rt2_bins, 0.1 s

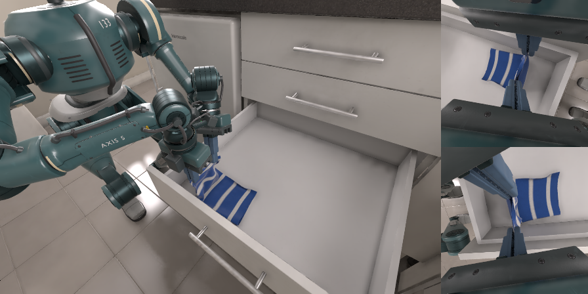R 493 -36 581, -4 5 -100, 99 12 -3, 2. L 491 43 582, 28 -34 -90, -96 -17 -24, 3. Camera 776 -222 976, -51 54 -67, 77 63 -8

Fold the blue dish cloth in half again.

0 138 129 123 127 128 128 255 139 128 123 130 139 128 245
